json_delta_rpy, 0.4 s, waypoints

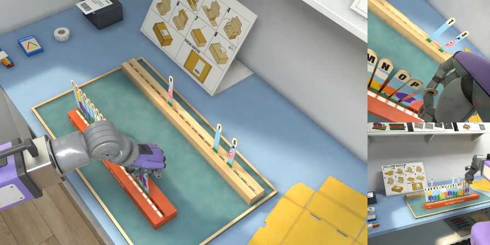R 654 7 139, -5 -5 -100, 99 14 -6, 0, tips 17 37 104, 20 54 103, 7 32 71, -8 28 65, -17 31 57. Base. Camera 464 -601 1101, 27 58 -77, 92 -38 4

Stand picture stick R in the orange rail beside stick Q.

{"arm": {"position": {"x": 3.8, "y": 9.2, "z": 40.0}, "rotation": {"roll": 0.7, "pitch": -0.1, "yaw": 0.5}, "grip": 0.06, "thumb": {"thumb_x": -0.1, "thumb_y": -7.2, "thumb_z": 0.0}, "index": {"index_x": -2.4, "index_y": 10.5, "index_z": 2.1}, "middle": {"middle_x": -1.0, "middle_y": 3.8, "middle_z": 14.1}, "ring": {"ring_x": -1.0, "ring_y": 2.0, "ring_z": 8.7}, "little": {"little_x": -0.5, "little_y": 0.8, "little_z": 11.9}}, "base": {"forward": -0.5, "left": 0.1, "turn_left": 0.0}}
